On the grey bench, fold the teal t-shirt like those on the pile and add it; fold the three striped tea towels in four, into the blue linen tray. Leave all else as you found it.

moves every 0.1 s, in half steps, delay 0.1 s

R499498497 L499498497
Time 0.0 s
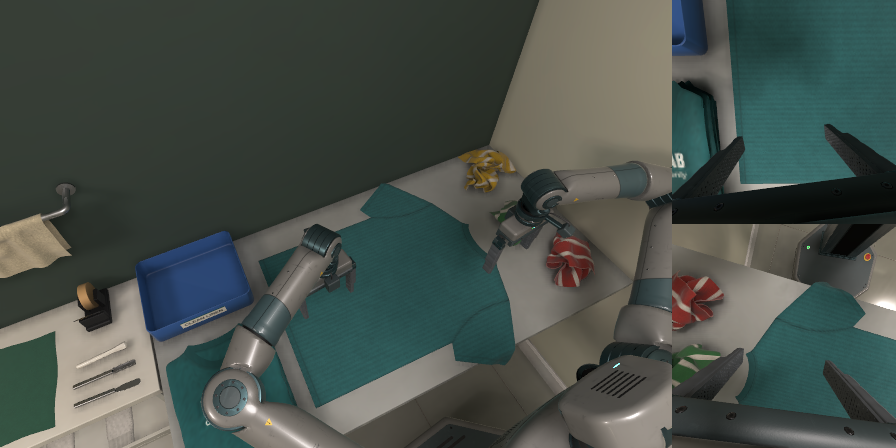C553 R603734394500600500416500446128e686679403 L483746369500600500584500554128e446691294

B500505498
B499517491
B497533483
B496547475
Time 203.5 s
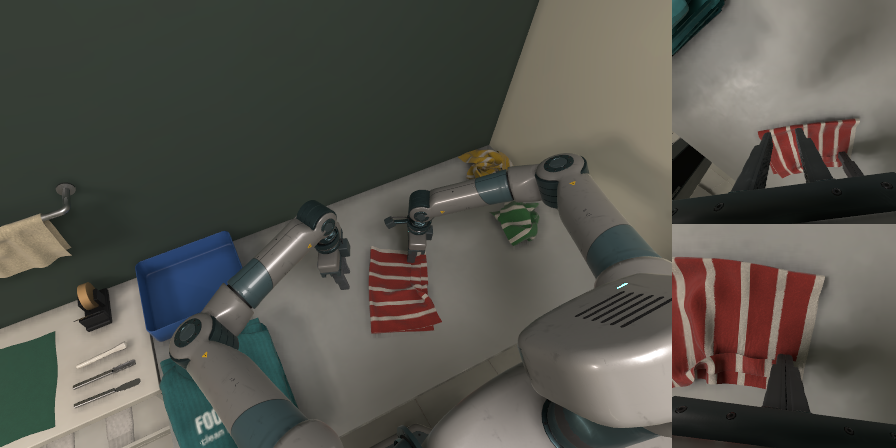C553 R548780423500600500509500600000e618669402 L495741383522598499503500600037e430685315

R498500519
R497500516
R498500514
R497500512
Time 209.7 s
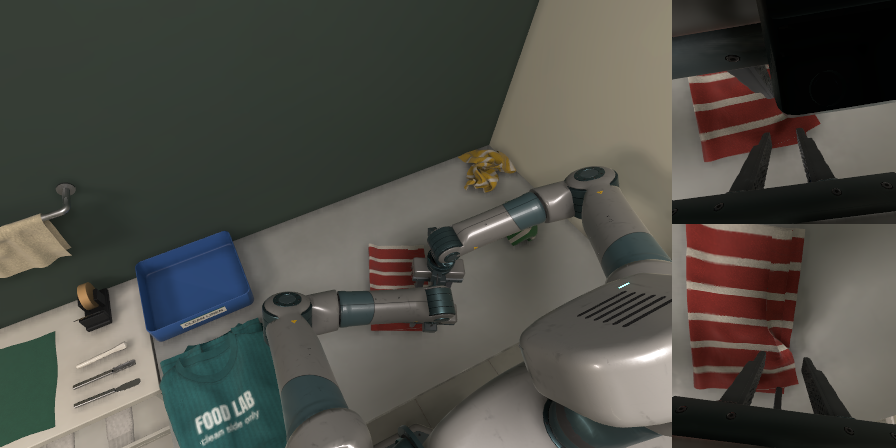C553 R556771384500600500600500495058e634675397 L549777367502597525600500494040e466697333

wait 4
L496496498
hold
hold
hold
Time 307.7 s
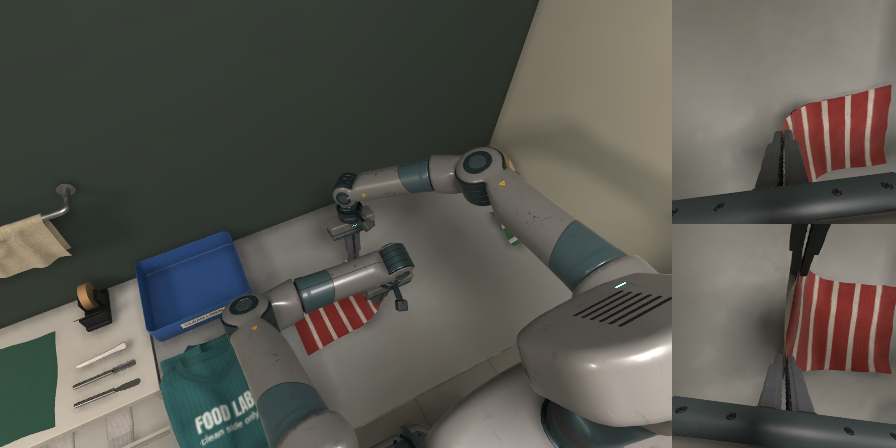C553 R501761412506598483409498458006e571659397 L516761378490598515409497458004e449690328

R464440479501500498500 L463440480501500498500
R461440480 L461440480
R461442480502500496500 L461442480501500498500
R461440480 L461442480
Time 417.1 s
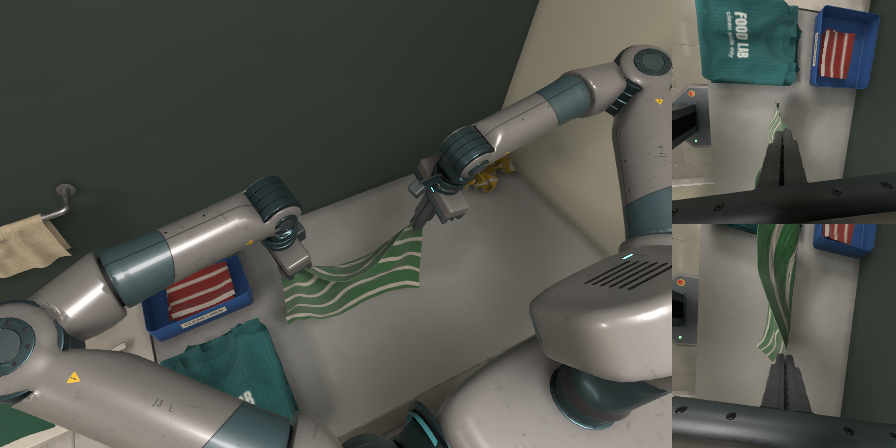C553 R538689389483597515463479591002e629611408 L466682353494598516444483581002e408608285

R515492469502496481500 L499538475497530507500
R512496479502496487500 L499522484
hold
L502502496499504502500
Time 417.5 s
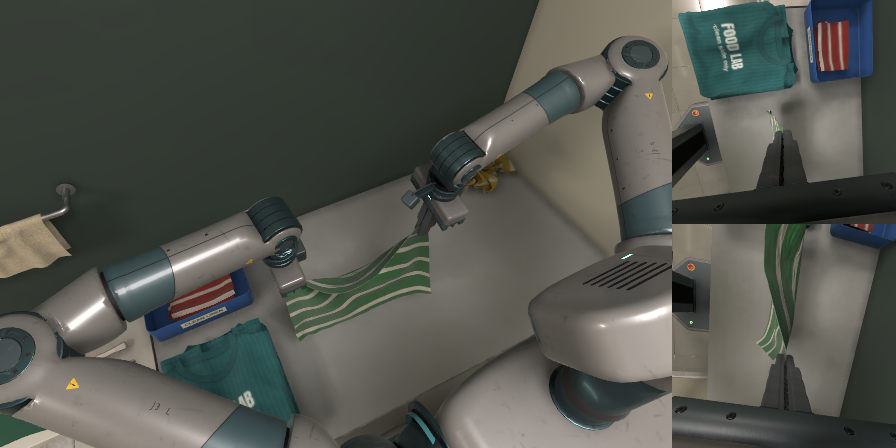C553 R540688384493598516459482589002e621607407 L465689349493598516458482589002e406613283

L504500497500502500500
hold
R501498498 L503498499
hold
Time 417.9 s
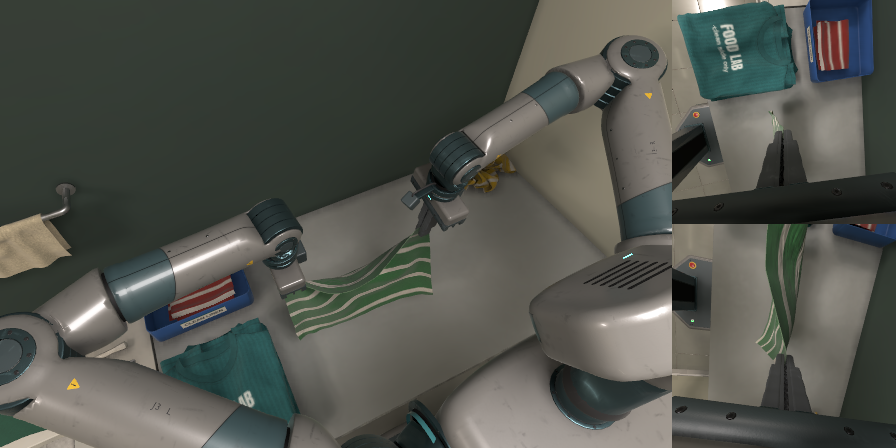C553 R540689384494598516458483589002e620606407 L465689349493598516459483589002e406613283

hold
R503498499
hold
hold
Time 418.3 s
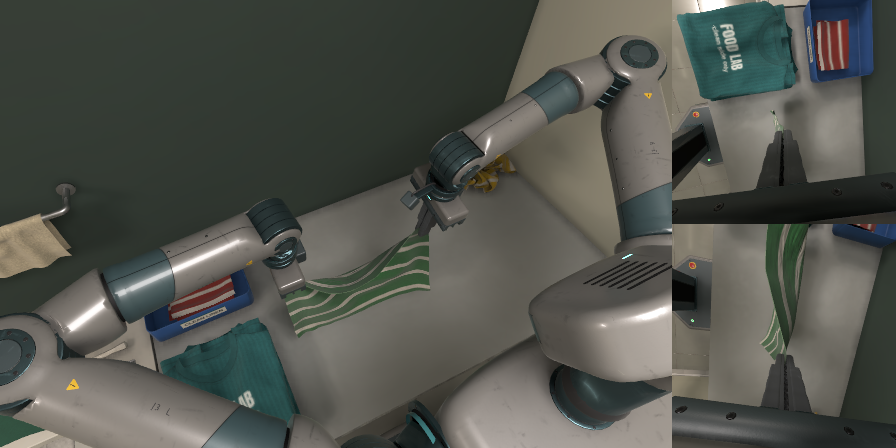C553 R540688384494598516458483589002e620606407 L465689349493598516458483589002e406613283

hold
hold
hold
hold
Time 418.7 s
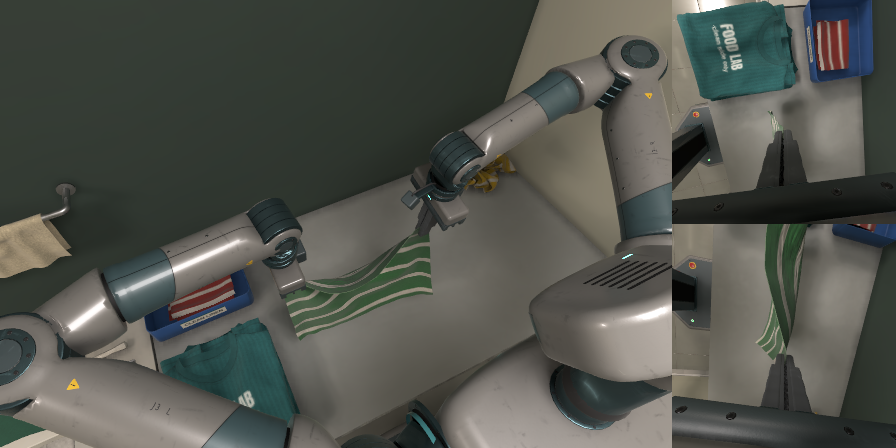C553 R540688384494598516458483589002e620606407 L465689349493598516458483589002e406613283

hold
hold
hold
hold
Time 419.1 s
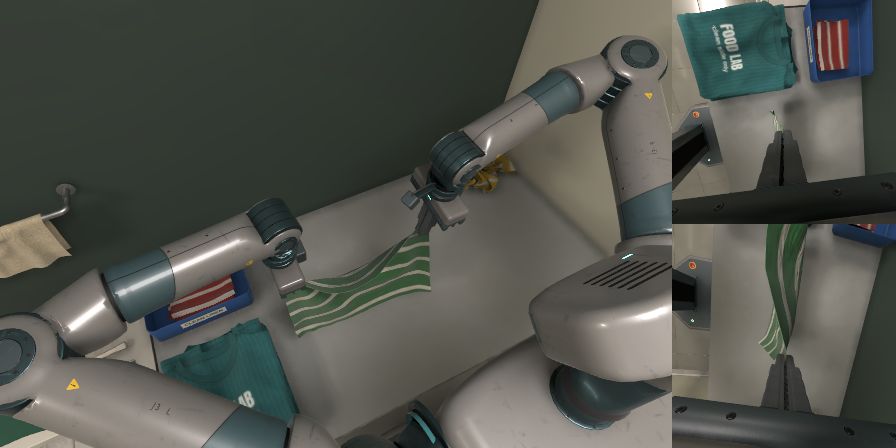C553 R540688384494598516458483589002e620606407 L465689349493598516458483589002e406613283

hold
hold
hold
hold
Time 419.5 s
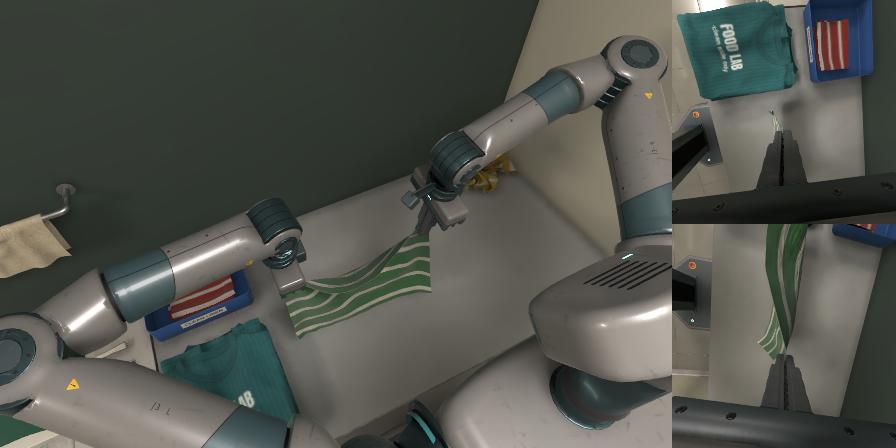C553 R540688384494598516458483589002e620606407 L465689349493598516458483589002e406613283

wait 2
R508506502 L500504496e502498501
R516514503 L496510494
R525524507499500502500 L491522491
R532532511 L489530490
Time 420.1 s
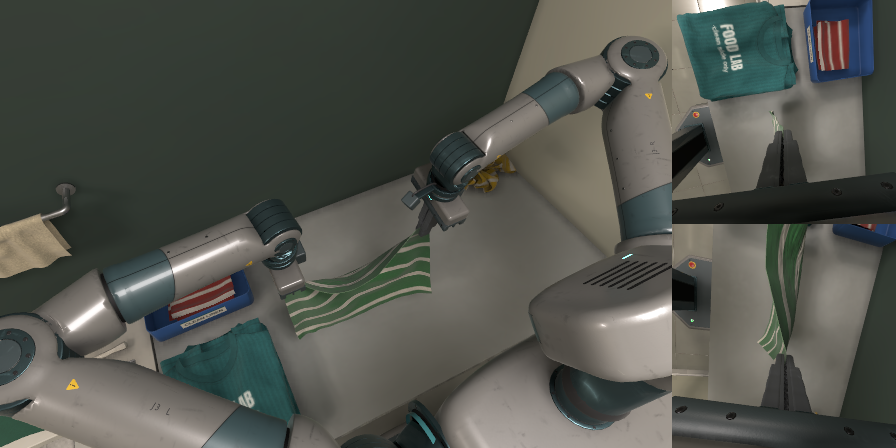C553 R540689384494598516458483589002e621607407 L464690349493598516459483589002e406613283

R532540513 L487540490
R528548511 L488544492
R519554507e513538510 L492550494499500502500
R510556502e502532510 L495554496
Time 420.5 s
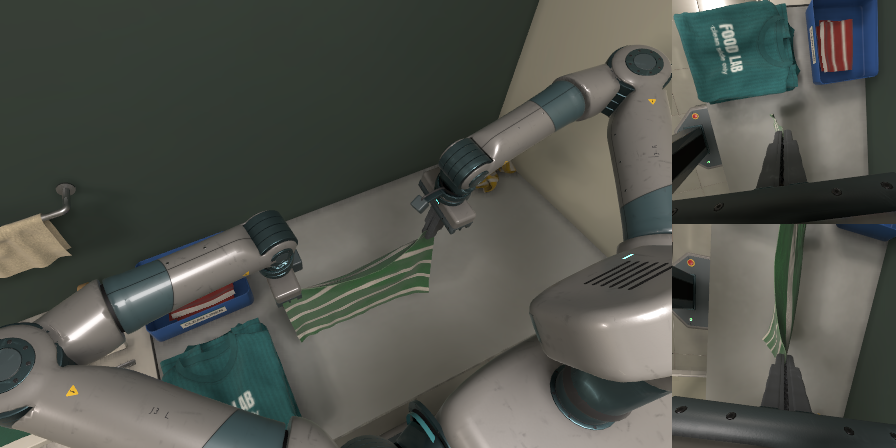C553 R545695386493598516459483589002e626612408 L462695348493598516458483589002e405617281

R504556500 L499556497
R504556497500498500500 L502558496
R503556499 L504556497502500501500
R503556499502500501500 L501556498e498530513
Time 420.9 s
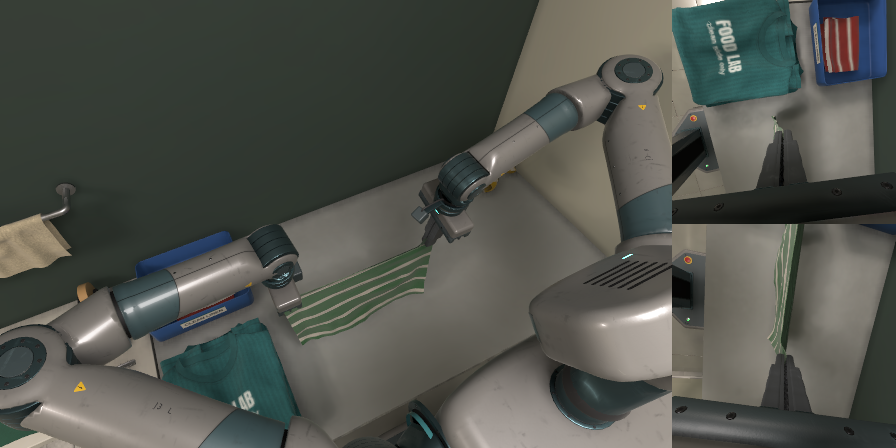C553 R546705387493599516459483589002e626618410 L462704348492599515459483589002e404622283

R502556501504500502500 L499556502505500503500e500528513
R500556504507500503500 L497556505507500503500
R497554512507500503500 L494554513507500503500
R492550521509500504500 L491550520507500503500
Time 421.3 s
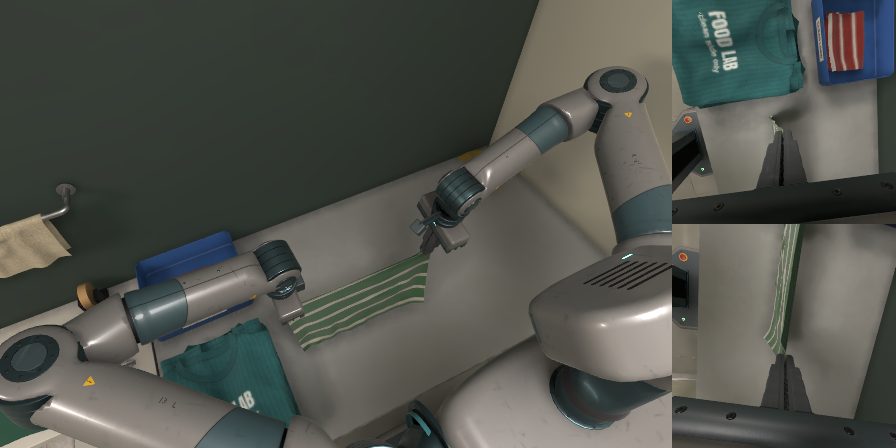C553 R546714387492598517459481589002e625624411 L461714348492598517459481589002e403627284

R488546530507500503500 L486544529507500503500
R486542535507500503500 L484540534507500503500
R483536541507500503500e494526504 L482536538507500503500
R482534542507500503500e492522503 L481534540507500503500
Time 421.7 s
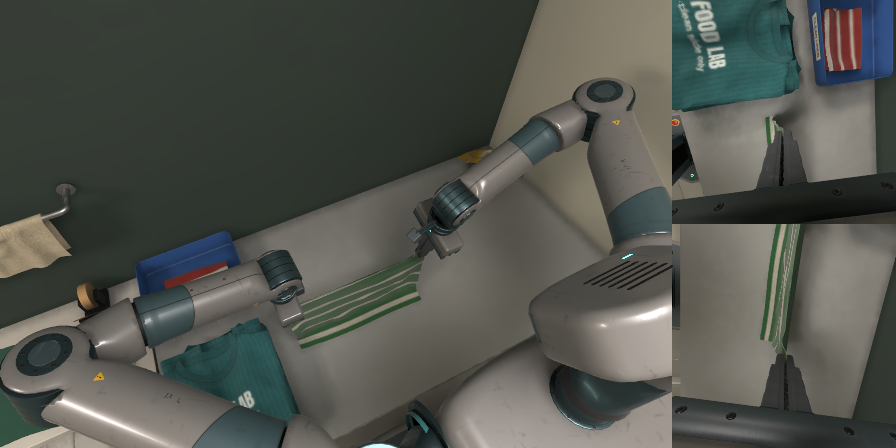C553 R544722391490597521459477588002e624631412 L459722352490597521459477588002e403632286

R482534542507500503500e492522503 L481534540509500504500
R483536541507500503500e492526503 L480534542
R483536541507500503500e492528503 L483536541507502503500
R484538539507498503500e490528502 L483536541506502505500
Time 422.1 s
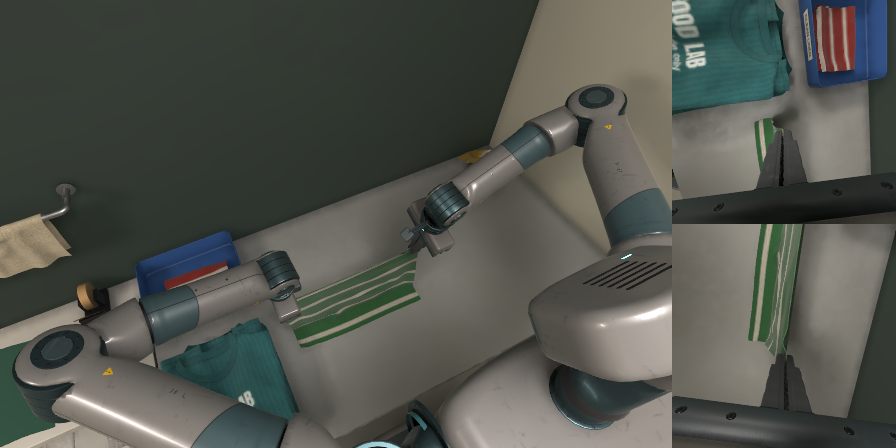C553 R541728399488596524460473588002e622634413 L456728359488596525459473587002e404636289

R483538541507498503500 L481536540508500506500
R483536541508500502500 L481536540509500504500
R481536540507500503500 L481536540507500503500e506520520
R481536540509500504500 L481536540507500503500
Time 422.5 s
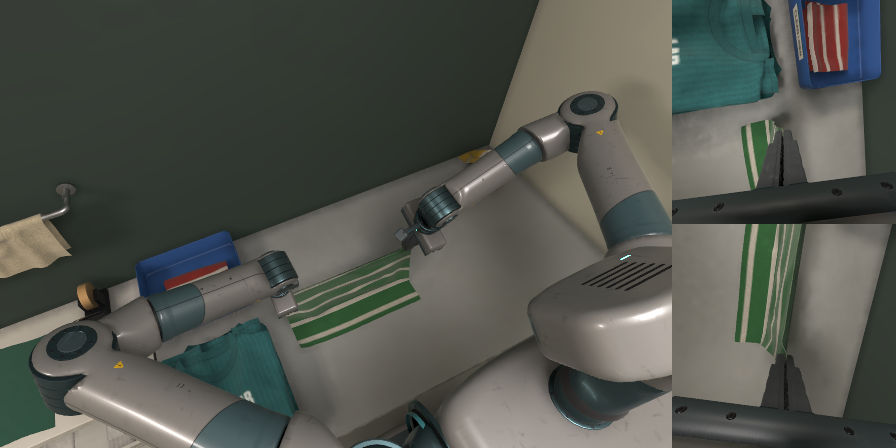C553 R538734405487595527460470586002e621639413 L453734366487595528460469586002e405640292

R484536539507500503500 L481536540507500503500
R484538539507500503500 L482538538507500503500
R483536541507500503500 L483536541507500503500
R484538539507500503500 L484536539507500503500
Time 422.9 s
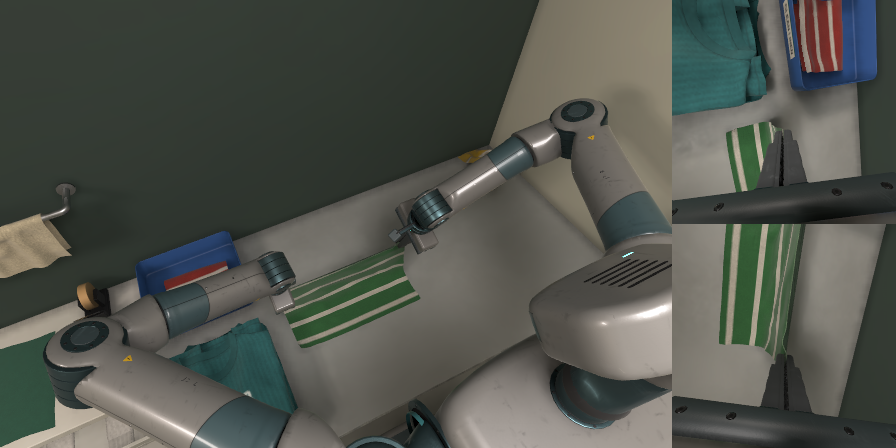C553 R534740412485594531460466585002e619643413 L450740372485594531460465585002e406644295

R484536539507500503500 L483536541507500503500
R484536539507500503500 L482536538507500503500
R486530533507500503500 L485530533507500503500
R488524525 L489524524
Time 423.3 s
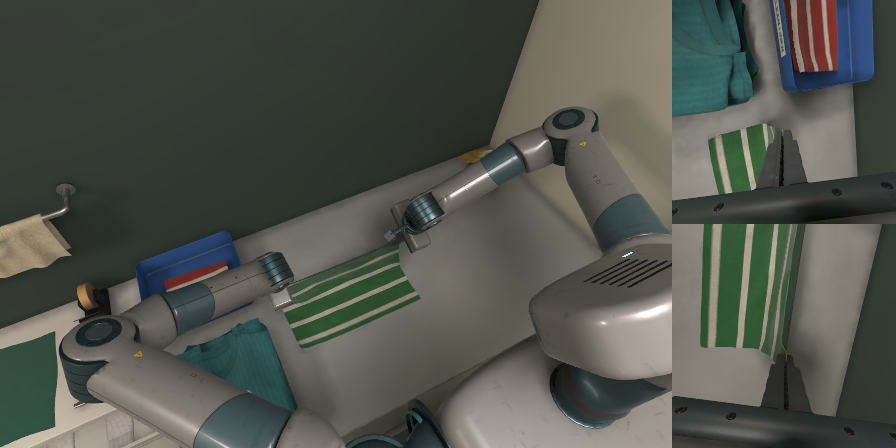C553 R531747418484593534461462584002e617648413 L447747379484592535461462584002e407648297

R493514514 L493512514
hold
hold
hold
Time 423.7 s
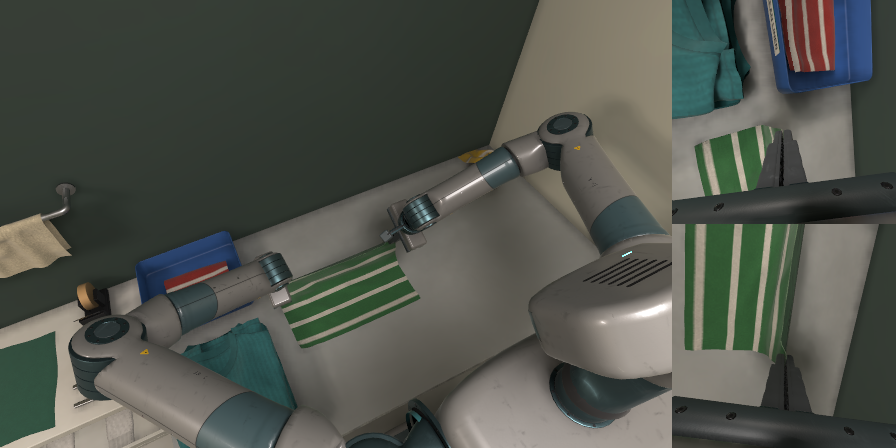C553 R530750422483592536461460583002e616650413 L445750383483592536461460583002e408651299

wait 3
R504498497 L503498499
hold
hold
R503500499
hold
hold
